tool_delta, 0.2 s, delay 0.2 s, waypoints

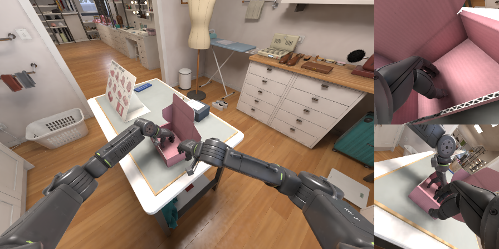R -11 489 333, -12 98 15, -60 -19 78, 25, tips 13 25 105, 17 63 105, 4 63 106, -11 55 102, -23 57 92. L -106 578 474, -1 100 -1, -74 -2 -68, 41, tips 13 -12 105, 18 -66 105, 4 -66 105, -11 -67 102, -23 -68 92. Base. Head 0 43. Camera 1403, 0 68 74, 100 0 0

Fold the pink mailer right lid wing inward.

R473455486474512472493t500505499i500498500m500498500r500502500l500500500 L500502506498500500499t500499500i500501500m500498501r500500500l500501500 B500500500
